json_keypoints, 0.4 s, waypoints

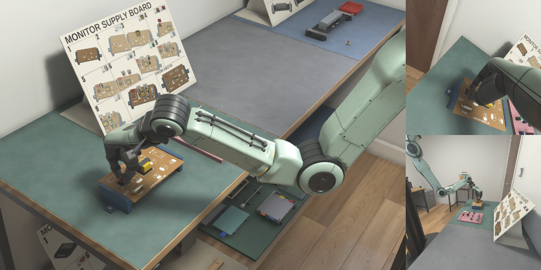R 677 -20 76, 3 -2 -100, 78 -63 4, 0, tips 20 44 148, 22 69 150, 8 54 76, -13 52 67. Camera 479 887 876, 2 -81 -59, -100 -6 6
{"arm": {"points": [673.3, -17.5, 195.9, 669.0, -13.7, 75.6, 684.6, -26.3, 76.3], "thumb": [19.7, 44.4, 148.4], "index": [21.8, 69.0, 149.7], "middle": [8.5, 54.0, 76.1], "ring": [-13.4, 52.1, 66.9]}}

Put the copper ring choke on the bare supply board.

{"arm": {"points": [673.0, -17.8, 192.2, 669.5, -14.6, 71.8, 684.9, -27.4, 72.7], "thumb": [20.5, 56.1, 144.2], "index": [23.5, 58.3, 146.1], "middle": [8.4, 53.5, 76.2], "ring": [-13.3, 51.3, 67.6]}}
